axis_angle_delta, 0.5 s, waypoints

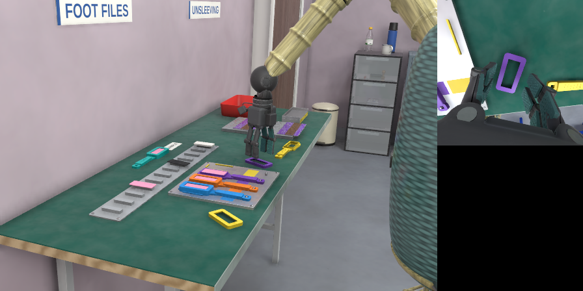R 644 -374 48, 1 0 -100, -33 -94 -1, 60. Camera 108 985 503, 43 -85 -29, -89 -46 3

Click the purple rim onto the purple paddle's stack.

position: 0.0 0.1 -2.8
